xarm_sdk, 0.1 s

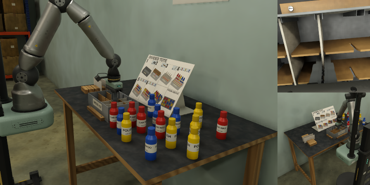R 436 -137 56, 1 0 -100, 0 100 0, 2. Base. Camera -96 -1261 482, 50 82 -28, 86 -52 1
arm.set_servo_cartesian([436.5, -136.8, 56.1, 179.9, 0.4, -179.7])
arm.set_gripper_position(17)
base.move(0.0, 0.0, 0.0)

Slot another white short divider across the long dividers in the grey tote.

arm.set_servo_cartesian([436.4, -136.7, 56.1, 179.9, 0.4, -179.7])
arm.set_gripper_position(171)
